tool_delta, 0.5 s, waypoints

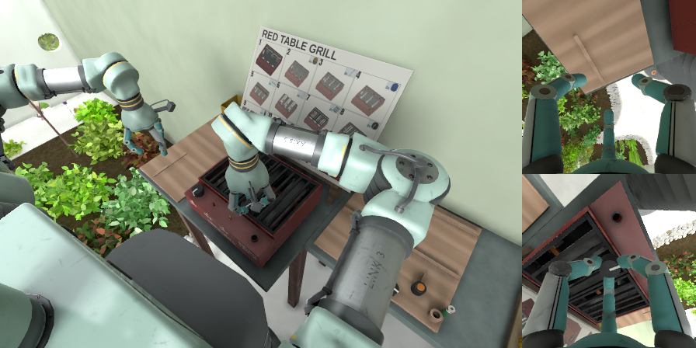R -59 537 357, 0 100 -1, -96 1 27, 25, tips 0 -20 145, 19 11 145, -17 10 145. L -365 536 582, 0 100 0, 78 0 -62, 74, tips 0 45 147, 39 -22 146, -39 -23 146. Base. Camera 676, -5 77 64, 100 7 0

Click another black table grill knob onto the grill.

R492614511499500483486t500520490i475486485m525486485 L500501500500501500499t500500500i501500501m500499500 B500500500
